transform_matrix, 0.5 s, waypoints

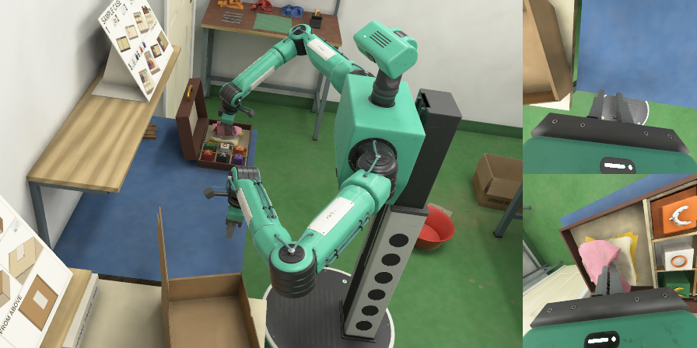R 526 -443 857, 1 -34 -94, 11 94 -34, 3. L 449 240 928, 11 0 -99, 1 -100 1, 22. Base. Camera 417 1350 2007, -3 -79 -61, -99 -6 13
right matrix: -0.994 0.107 0.006 0.526 0.098 0.936 -0.338 -0.443 -0.041 -0.336 -0.941 0.857; gripper: 0.003
left matrix: 0.993 0.010 0.115 0.449 0.011 -1.000 -0.005 0.240 0.115 0.006 -0.993 0.928; gripper: 0.022
base: 0.000 0.000 0.000

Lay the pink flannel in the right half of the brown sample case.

right matrix: -0.999 0.037 0.002 0.526 0.033 0.932 -0.361 -0.437 -0.015 -0.361 -0.932 0.848
left matrix: 0.993 0.010 0.115 0.449 0.011 -1.000 -0.007 0.240 0.115 0.008 -0.993 0.928
